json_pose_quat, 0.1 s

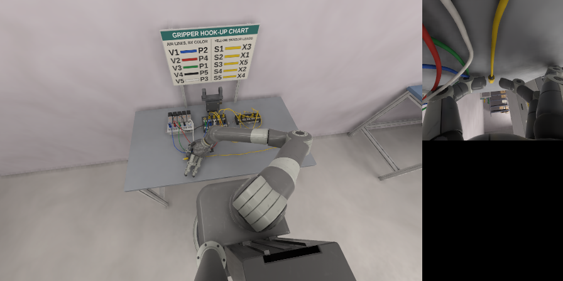R 433 236 862, -12 68 -72, -99 -3 14, 24, tips 0 -24 157, 30 116 164, 0 23 160, -30 124 157. Base. Camera 7 146 1762, 51 -8 -86, -15 -99 0
{"arm": {"position": [0.433, 0.236, 0.862], "rotation": [0.211, -0.647, 0.665, 0.308], "gripper": 0.024, "thumb": [0.000, -0.024, 0.157], "index": [0.030, 0.116, 0.164], "middle": [0.000, 0.023, 0.160], "ring": [-0.030, 0.124, 0.157]}, "base": [0.000, 0.000, 0.000]}

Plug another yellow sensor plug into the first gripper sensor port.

{"arm": {"position": [0.434, 0.236, 0.857], "rotation": [0.210, -0.647, 0.666, 0.307], "thumb": [0.000, -0.025, 0.158], "index": [0.030, 0.122, 0.159], "middle": [0.000, 0.022, 0.160], "ring": [-0.030, 0.125, 0.157]}}
